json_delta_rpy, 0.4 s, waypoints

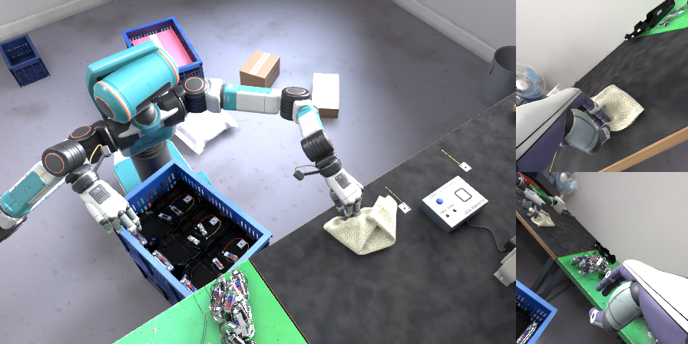R 579 -200 919, 25 6 -97, 93 25 26, 30, tips 15 25 122, 23 70 123, 7 70 123, -9 31 79, -18 32 71. L 800 329 766, 25 3 -97, -96 -10 -25, 0, tips 17 -43 119, 24 -59 122, 6 -58 121, -8 -28 67, -17 -31 58. Camera 1191 -187 1819, -51 30 -81, 55 83 -4

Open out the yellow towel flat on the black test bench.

{"right": {"position": {"x": 0.2, "y": 0.0, "z": -0.2}, "thumb": {"thumb_x": -0.3, "thumb_y": -0.6, "thumb_z": -0.5}, "index": {"index_x": 0.0, "index_y": -0.5, "index_z": 0.0}, "middle": {"middle_x": 0.0, "middle_y": 0.2, "middle_z": 0.1}, "ring": {"ring_x": 0.0, "ring_y": -0.5, "ring_z": -0.5}, "little": {"little_x": 0.7, "little_y": 0.8, "little_z": -0.2}}, "left": {"position": {"x": 2.2, "y": -0.1, "z": 0.3}, "thumb": {"thumb_x": 0.8, "thumb_y": -11.2, "thumb_z": -4.8}, "index": {"index_x": -1.6, "index_y": 9.5, "index_z": -2.9}, "middle": {"middle_x": -0.4, "middle_y": 6.3, "middle_z": -2.7}, "ring": {"ring_x": 0.0, "ring_y": -0.3, "ring_z": -4.2}, "little": {"little_x": 0.3, "little_y": -0.5, "little_z": -0.2}}}
